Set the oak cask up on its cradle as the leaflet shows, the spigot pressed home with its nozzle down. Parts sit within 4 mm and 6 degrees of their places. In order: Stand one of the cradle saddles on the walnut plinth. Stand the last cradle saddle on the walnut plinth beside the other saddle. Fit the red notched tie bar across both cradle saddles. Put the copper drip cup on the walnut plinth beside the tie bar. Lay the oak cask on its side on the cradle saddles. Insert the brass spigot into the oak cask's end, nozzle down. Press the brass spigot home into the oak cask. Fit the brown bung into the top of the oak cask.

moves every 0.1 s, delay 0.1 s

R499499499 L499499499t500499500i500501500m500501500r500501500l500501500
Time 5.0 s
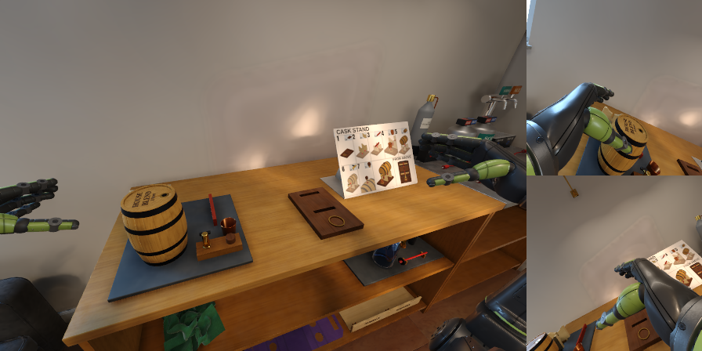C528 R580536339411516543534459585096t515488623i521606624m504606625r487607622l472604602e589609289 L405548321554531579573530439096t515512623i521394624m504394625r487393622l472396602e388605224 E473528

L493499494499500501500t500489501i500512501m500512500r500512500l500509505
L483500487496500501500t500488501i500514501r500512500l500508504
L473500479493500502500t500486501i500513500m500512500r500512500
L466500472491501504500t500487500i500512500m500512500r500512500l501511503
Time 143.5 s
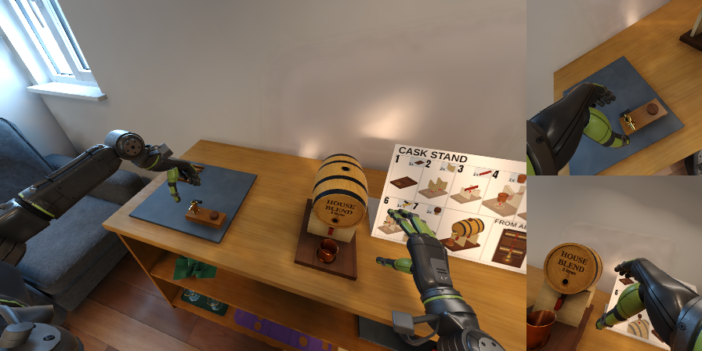C538 R570597319488555582524421556096t515488623i521606624m504606625r488607622l472603603e614597202 L436604368518596481463489408078t515499624i521407625m504407625r488406622l472405607e383570289 E518539

hold
hold
hold
hold
R501499499
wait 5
L502508497500499500500t500497500i500505500m500504500r500504500l500506502
L504517495500498500500t500495500i500506500m500505500r500505500l501511502
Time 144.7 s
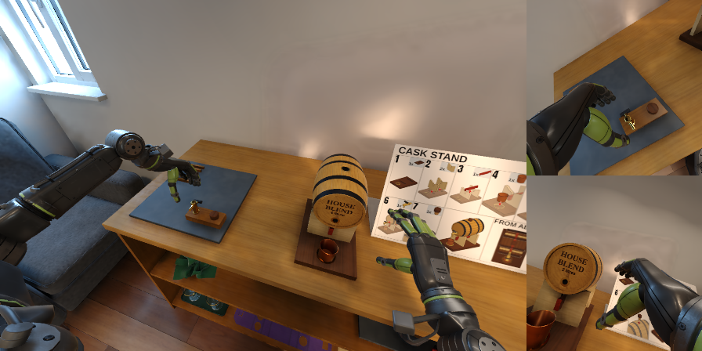C538 R570597319488555582524421556096t515488623i521606624m504606625r488607622l472603603e615597202 L436604368518597481463489408078t515499624i521407625m504407625r488406622l472405607e383570290 E518539

L505522494500498501500i500506500m500505500r500505500
L505521494501498501500t500495500i500506500m500505500r500505500l500507500
L505519495501498500500t500495500i500506500m500505500r500505500l500506500
L504515495500498500500i500506500m500505500r500505500l500506500
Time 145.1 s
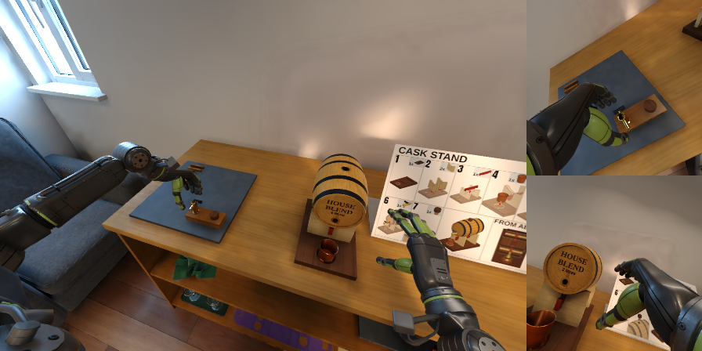C538 R570597319488555582524421556096t515488623i521606624m504606625r488607622l472603603e615597202 L438613366517597482465489407066t515494624i521414625m504413625r488412622l473417609e382571288 E518539

L502508497t500496500i500505500m500505500r500505500l500506500
L501502498t500495500i500505500m500505500r500505500l500506500
Li501500500m500505500r500505500l500506500
Lt500496500i500499500m500505500r500505500l500505500
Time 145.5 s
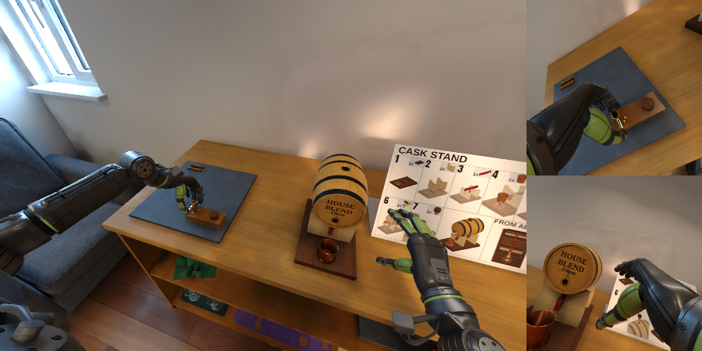C538 R570597319488555582524421556096t515488623i521606624m504606625r488607622l472603603e615597202 L439618366518597482467489406054t515489624i521420625m504419625r488419622l473425609e382572287 E518539

R501499498 Lt499500500i500501500m500501500r500506500l500498500
Lt500489499i500507500m500503499l500496500
Lt501478497i500512499m500506499
R500499499 Lt502471494i499515498m500508498
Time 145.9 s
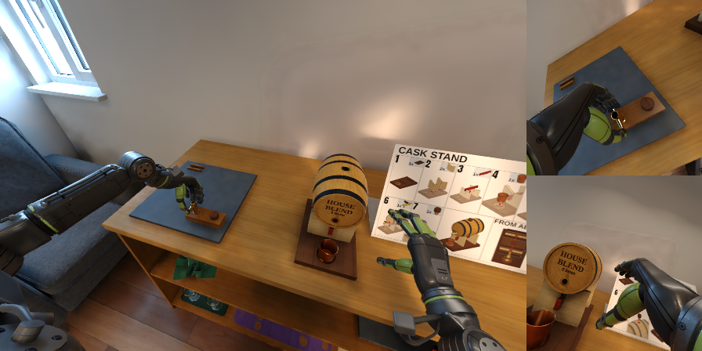C538 R571597319488555582524421556096t515488623i521606624m504606625r488607622l472603603e615596202 L439618365518597482467489406051t515486624i521421625m504421626r488425622l473426609e382572287 E518539

Lt502473494m500509498
Lt502472493i499518497m500512497r500503500l500502500
hold
hold
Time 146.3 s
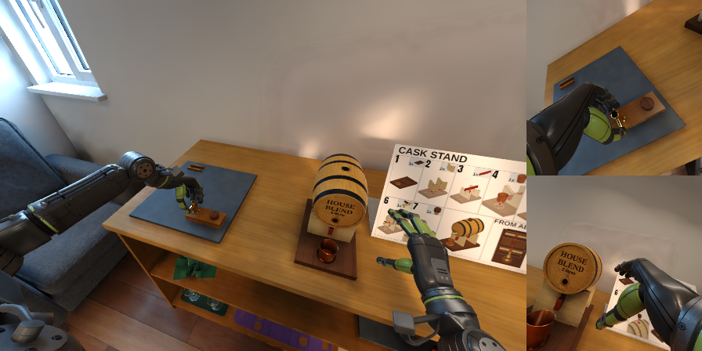C538 R571597319488555582524421556096t515488623i521606624m504606625r488607622l472603603e615597202 L439618365518597482467489406048t516483624i520421625m504421626r488427622l473425609e382572287 E518539

hold
L500497499
L500492499
L501485499
L501481499
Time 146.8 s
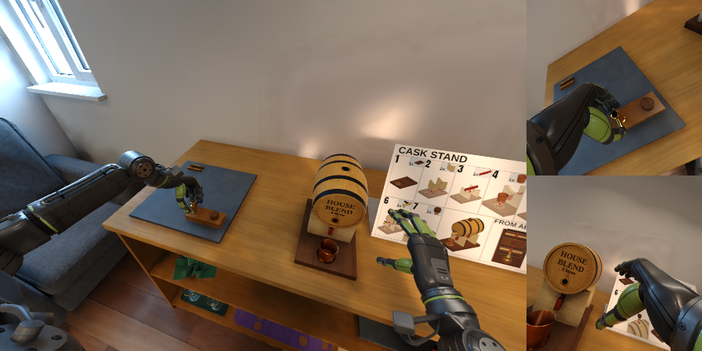C538 R571597319488555582524421556096t515488623i521606624m504606625r488607622l472603603e615597202 L439617365518597482467489406048t516483624i520421625m504421625r488429622l472426609e382572287 E518539

L500481499
L500487499
hold
hold
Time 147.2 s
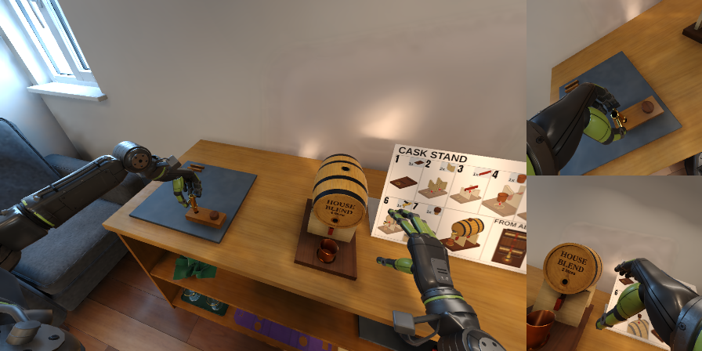C538 R571597319488555582524421556096t515488623i521606624m504606625r488607622l472603603e615597202 L439610366518597482467489406048t516483624i520421625m504421625r488429622l472426609e382570288 E518539

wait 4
Lt500473493
hold
hold
hold
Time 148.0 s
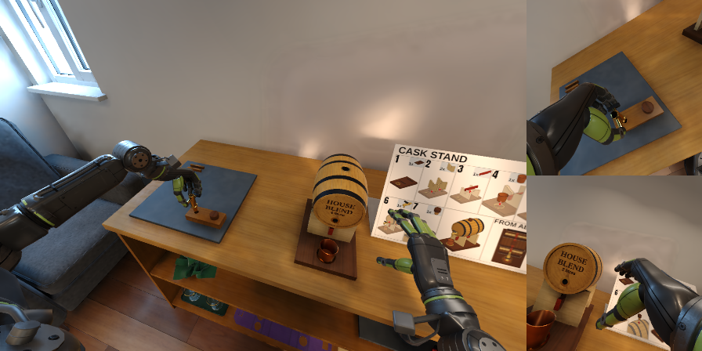C538 R571597319488555582524421556096t515488623i521606624m504606625r488607622l472603603e615597202 L439610366518597482467489406048t515483624i520421625m504421625r488429622l472426609e382570288 E518539

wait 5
Lt503473494i500518497
hold
hold
hold
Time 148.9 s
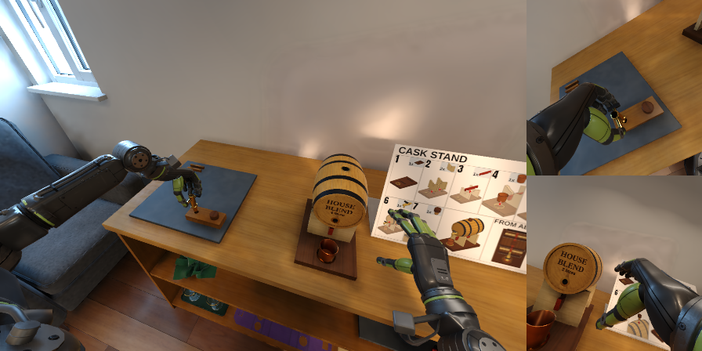C538 R571597319488555582524421556096t515488623i521606624m504606625r488607622l472603603e615597202 L439610366518597482467489406048t515484624i521421625m504421625r488429622l472426609e382570288 E518539

hold
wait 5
R508504503500496500500 L508489499503499502500
R516509508500491500500 L518481499507498504500
R524512511499487500500 L533478496510497506500
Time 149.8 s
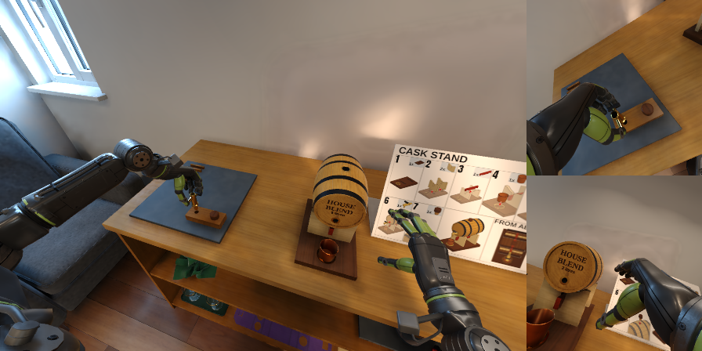C538 R573599320485555582521421557096t516488623i521606624m504606625r488607622l472603603e616596202 L441608366516598485468491406048t515484624i521421626m504421625r488429622l472426609e382570288 E518539

R528514513497485500500 L544480494513497507500
R526513514494485500500 L550483490515496506500
R521510514492486499500 L550486486516496504500
R513507513490488498500 L548489481517496501500
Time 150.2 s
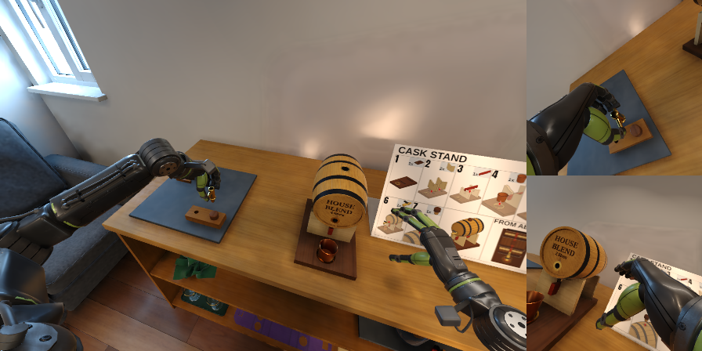C538 R582605326468560573508425566096t516488623i521606624m504606625r488607622l472603603e618590202 L459601364507600506474508404048t515484624i521421626m504421625r488429622l472426609e387575294 E518539

R507505511488490498500 L546492477517497500500
R504503507490493498500 L544495474517497499500
R503502504492496498500 L543497471517498497500
L542500468516499496500
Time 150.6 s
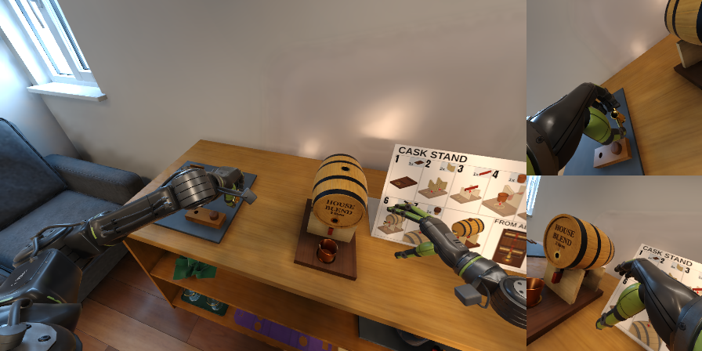C538 R584609330461572558495436576096t516488623i521606624m504606625r488607622l472603603e626577212 L479598355507595531479532408048t515484624i521421626m504421625r488429622l472426609e399585299 E518539

R501498499499499499500 L541501468516500495500e533530501
L540502467516501495500e534529498
L539502467515502494500e534529494
L539503468515503494500e533528491
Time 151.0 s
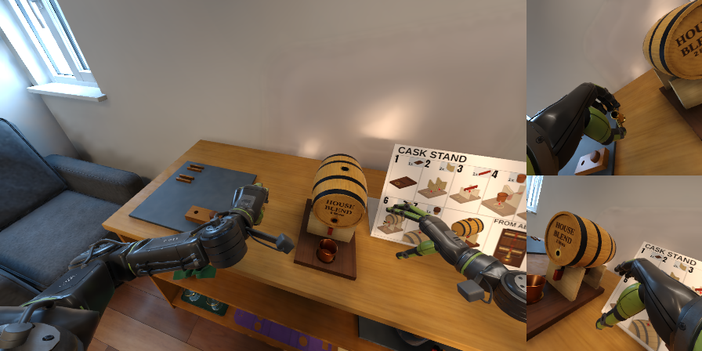C538 R585609330461573555494438578096t516488623i521606624m504606625r488607622l472603603e627573214 L498599341514584552481554418048t515484624i521421626m504421625r488429622l472426609e413599300 E518539

L539503470515504493500e531524489
L540502471514505493500e530521489
L541502472514506493500e529518489
L542502475514507493500e527514491
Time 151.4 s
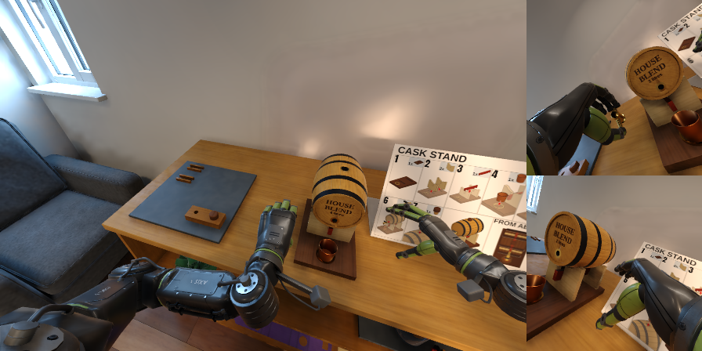C538 R585609330461573555494438578096t516488623i521606624m504606625r488607622l472603603e627573214 L516600329525569567483572433048t515484624i521421626m504421625r488429622l472426609e427610296 E518539

L541502478514508493500e524509494
L538501483514509494500e519505498
L534500488513510494500e515502501
L523499494511508495500e508499503
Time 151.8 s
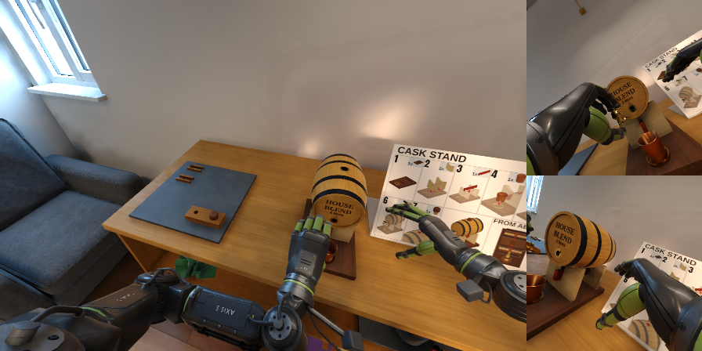C538 R584609331461573555494438578096t516488623i521606624m504606625r488607622l472603603e626573214 L534600321540551576483586451048t515484624i521421626m504421625r488429622l472426609e438614293 E518539

L513499498509505496500e503497504
L505499500505503498500
hold
hold
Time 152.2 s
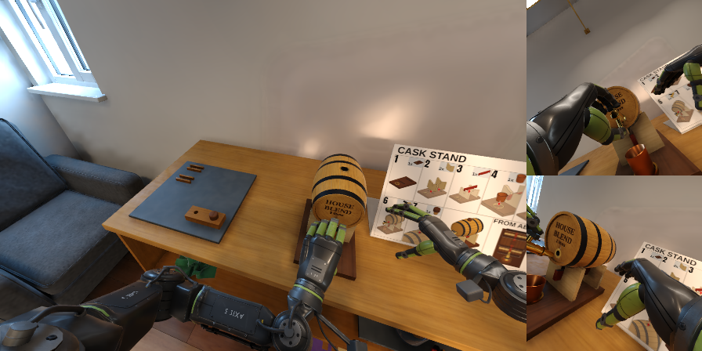C538 R584609330461573555494438578096t516488623i521606624m504606625r488607622l472603603e627573214 L541600320547541578484591462048t515484624i521421626m504421625r488429622l472426609e440614294 E518539

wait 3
R498499500 L498499500
R497498500 L497499501
R497498500
hold
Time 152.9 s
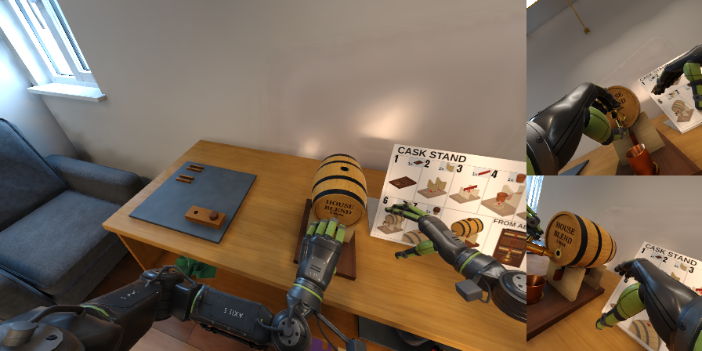C538 R584609331461573556494438578096t516488623i521606624m504606625r488607622l472603603e627573215 L540600321547541578484591462048t515484624i521421626m504421625r488429622l472426609e439614294 E518539

L499498499
hold
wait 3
L499499504500499500500
L500498507499498500500
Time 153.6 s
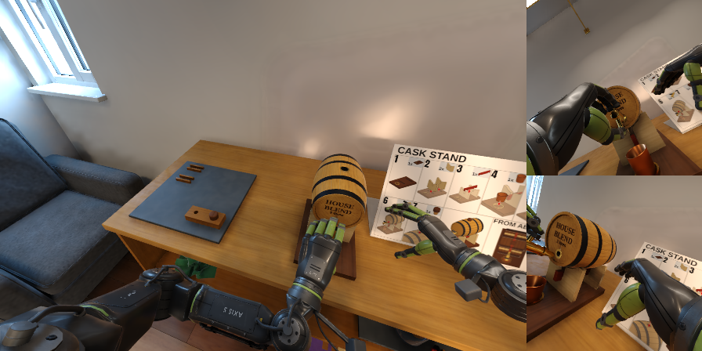C538 R584609331461573555493438578096t516488623i521606624m504606625r488607622l472603603e627573215 L540600321547541578484591462048t515484624i521421626m504421625r488429622l472426609e439614294 E518539

L501498507
L501498505
L500498503502500500500
L499498501505500499500
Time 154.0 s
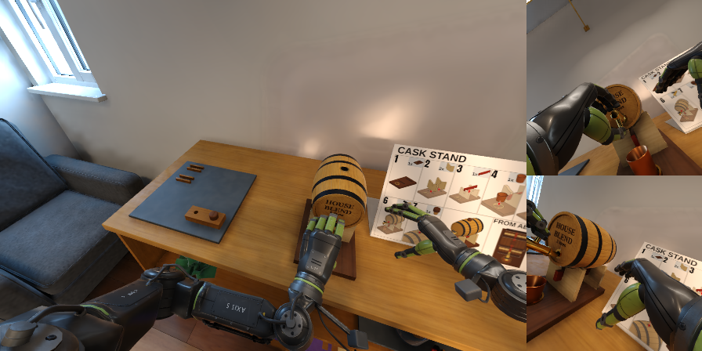C538 R584609331461573555494438578096t516488623i521606624m504606625r488607622l472603603e627573215 L541600324546542578484591461048t515484624i521421626m504421625r488429622l472426609e440613295 E518539

L498503500510500497500
L498508500514500495500
L499510500516500494500
L499510500516501495500
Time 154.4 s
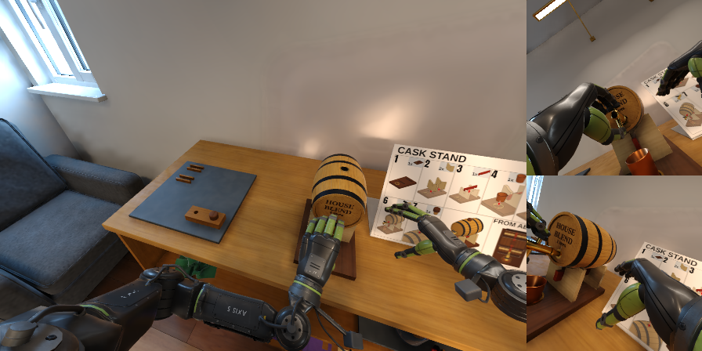C538 R584609331461573555493438578096t516488623i521606624m504606625r488607622l472603603e627573215 L541601325547529583488596473048t515484624i521421626m504421625r488429622l472426609e440614295 E518539

L499506500510501497500
hold
hold
hold
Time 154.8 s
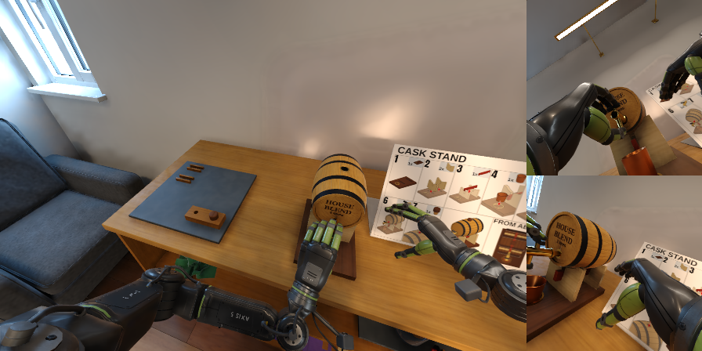C538 R584609331461573555493438578096t516488623i521606624m504606625r488607622l472603603e627573215 L541603325549514586492599488048t515484624i521421626m504421625r488429622l472426609e440614294 E518539

hold
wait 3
L499500501501499500500
L500501503503499499500e504497504
L501501505503500499500
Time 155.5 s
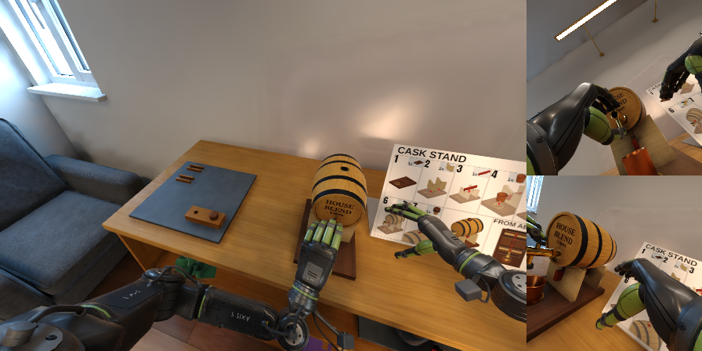C538 R584609331461573555493438578096t516488623i521606624m504606625r488607622l472603603e627573215 L541604325548513587493599489048t515484624i521421626m504421625r488429622l472426609e440614294 E518539

L501501505503500499500
L500501504503500499500
L500500503502500499500
L500500502
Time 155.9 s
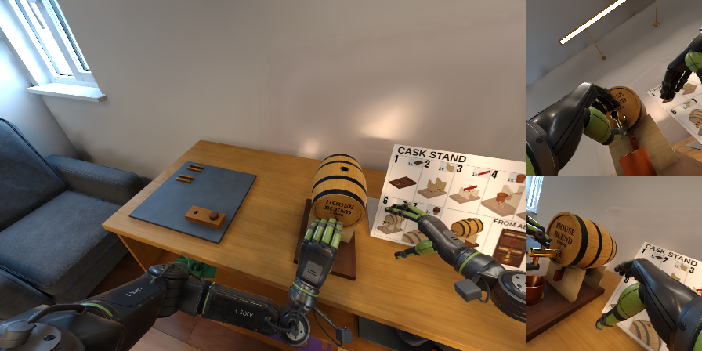C538 R584609331461573555493438578096t516488623i521606624m504606625r488607622l472603603e626573215 L542604327548508587494600494048t515484624i521421626m504421625r488429622l472426609e442613296 E518539

hold
hold
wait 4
Rt515505501i500493501m500489500r500491500l500493504
Rt527504499i500484503m500475500r500481502l498489505
